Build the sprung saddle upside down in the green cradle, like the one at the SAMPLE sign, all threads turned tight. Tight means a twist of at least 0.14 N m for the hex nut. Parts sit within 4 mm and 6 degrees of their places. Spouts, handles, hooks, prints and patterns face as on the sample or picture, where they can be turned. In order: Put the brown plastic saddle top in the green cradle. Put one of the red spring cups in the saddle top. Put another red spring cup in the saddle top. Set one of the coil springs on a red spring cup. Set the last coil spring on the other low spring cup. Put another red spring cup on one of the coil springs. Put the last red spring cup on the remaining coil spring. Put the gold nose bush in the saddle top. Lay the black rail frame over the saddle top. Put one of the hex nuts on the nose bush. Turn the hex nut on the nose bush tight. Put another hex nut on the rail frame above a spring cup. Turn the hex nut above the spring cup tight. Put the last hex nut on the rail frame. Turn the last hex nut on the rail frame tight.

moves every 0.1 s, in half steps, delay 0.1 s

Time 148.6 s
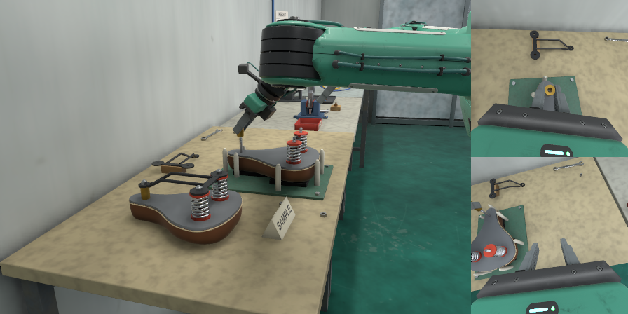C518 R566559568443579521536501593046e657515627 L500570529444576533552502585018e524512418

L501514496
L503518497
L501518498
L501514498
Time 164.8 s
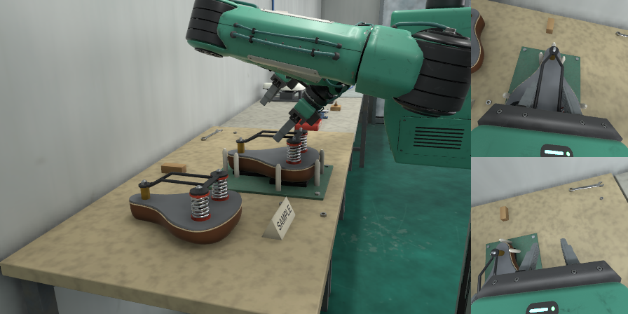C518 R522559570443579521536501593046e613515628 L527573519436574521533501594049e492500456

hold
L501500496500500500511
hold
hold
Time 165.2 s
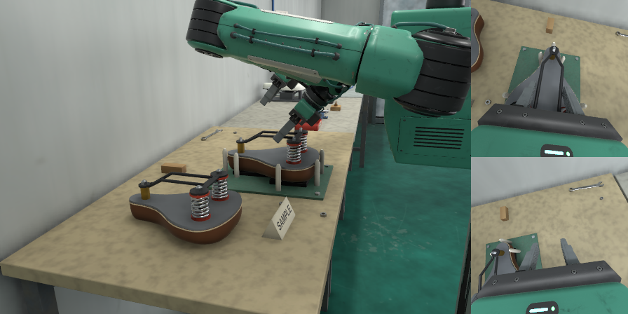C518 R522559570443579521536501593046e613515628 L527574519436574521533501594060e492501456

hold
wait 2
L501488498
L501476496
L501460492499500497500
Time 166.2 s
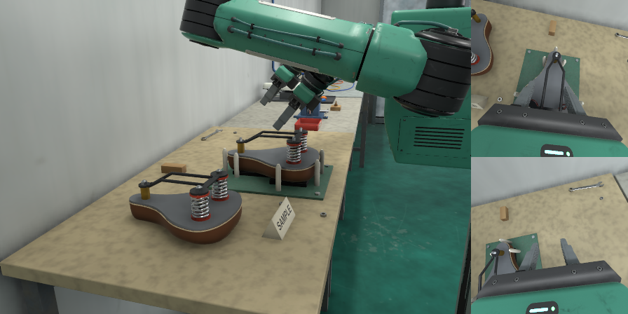C518 R522559570443579521536501593046e613515628 L527562512444581519533501594060e488496445

L495492425490498467500
L496506423490498465500e470526393
L496516421490498467500e477528396
L497530425489498469500
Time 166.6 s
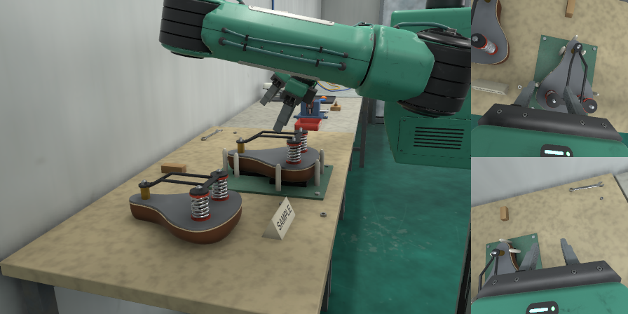C518 R522559570443579521536501593046e613515628 L526563499462592512532500595060e484499428

L498546430489500469500
L498566436490500472500
L499580439491498476500
L497588444492498479500
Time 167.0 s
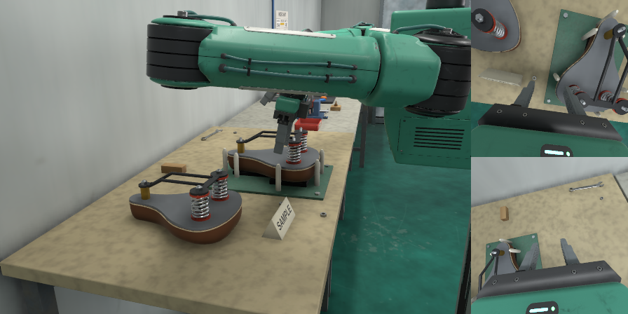C518 R522559570443579521536501593046e614515628 L526576483485599505531500595060e480513405

L499588451492500480500e501560439
L498582461495500484500e508550456
L499570470496500488500
L502548482
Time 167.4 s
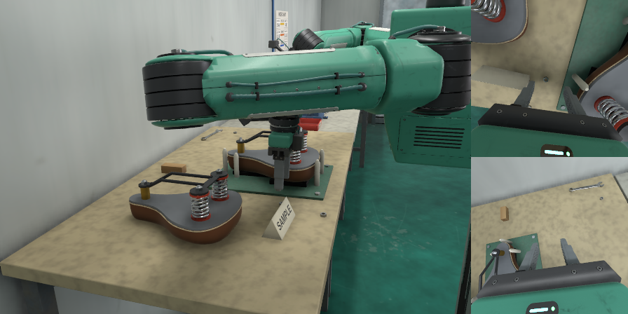C518 R522559569443579521536501593046e614515628 L525594475498600500531501595060e482525394

L501524492
L501510498500500500500
hold
hold
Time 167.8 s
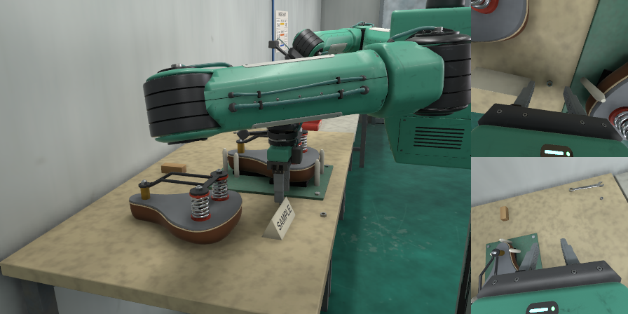C518 R522559570443579521536501593046e614515628 L525598474499600500531501595060e482527393

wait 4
L502498501
hold
hold
L501500498
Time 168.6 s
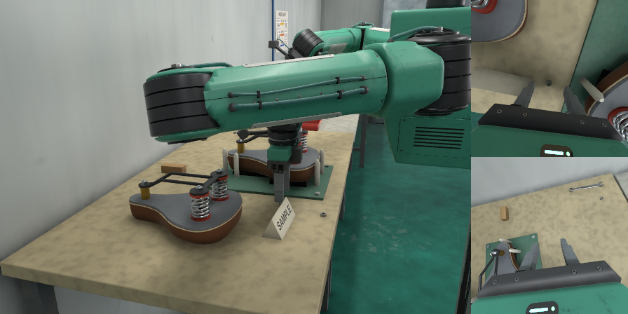C518 R522559570443579521536501593046e614515628 L525598474499600500531501595060e482527394

L501500498500500500469
L501506498
L501514496
L501522496500498500500
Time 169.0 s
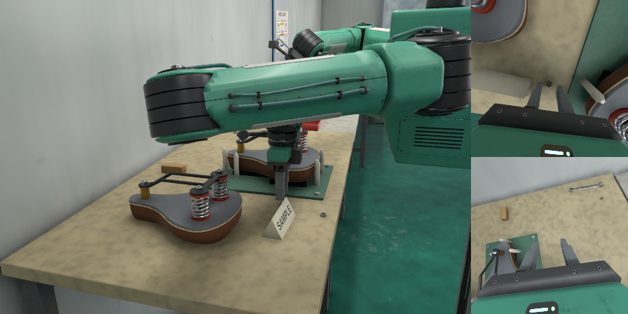C518 R522559570443579521536501593046e614515628 L525599474499600500531501595029e482527394

L501524496
L501518498
L501510498
hold
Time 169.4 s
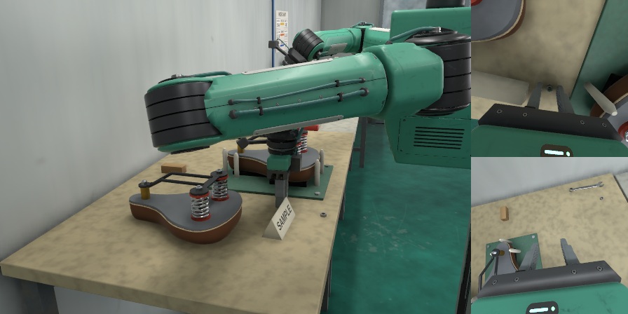C518 R522559570443579521536501593046e614515628 L525603474499600499530501595029e482531394

hold
hold
L503498499500500500470
hold
hold
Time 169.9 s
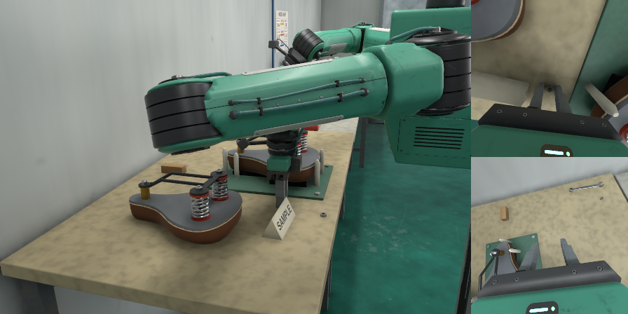C518 R522559570443579521536501593046e614515628 L525603474499600499530501595012e482531394

hold
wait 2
L500488500
L499476502
L497456510500494500500
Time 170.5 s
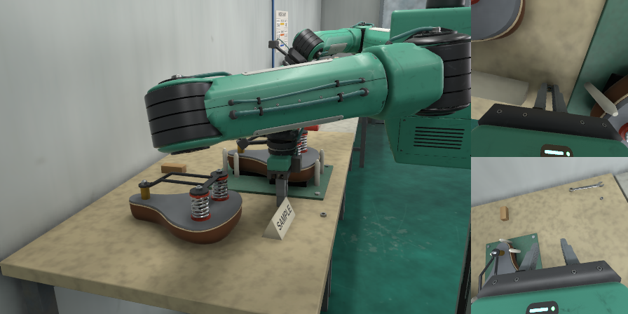C518 R522559569443579521536501593046e614515628 L525602474499600499530501595012e482529394

L494438519500488500500e495462515
L487424534500480500500e494456525
L481422546500472500500e493458534
L478434554500468500500e494462538
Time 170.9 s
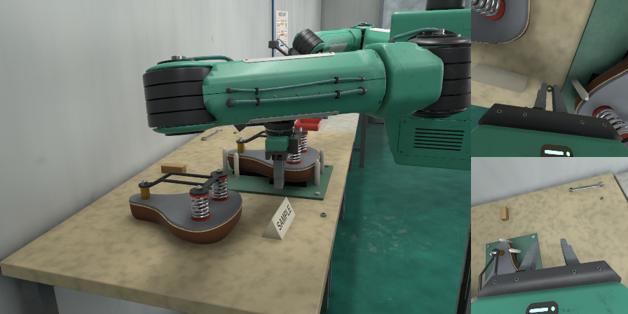C518 R522559569443579521536501593046e614516628 L523591478499600499522501598012e481523397

L477448558500466500500
L476460560500466500500
L474468559500466500500
L474472559502464501500
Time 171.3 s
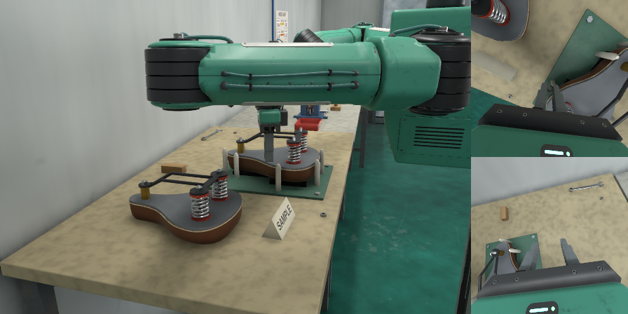C518 R522559570443579521536501593046e614515628 L518579490499600499498501600012e480517406

L474474559502464501500
L474474561500464500500
L474474559500466500500
L476474560502466501500
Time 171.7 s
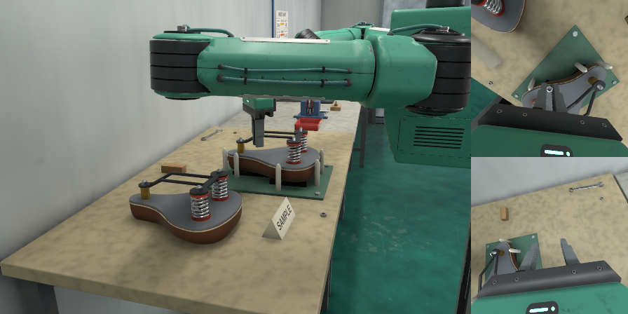C518 R522559570443579521536501593046e614515628 L511573505499600499468501595012e480513419

L476476560502464501500
L474480559500464500500
L475488557500466500500
L476498553499468502500
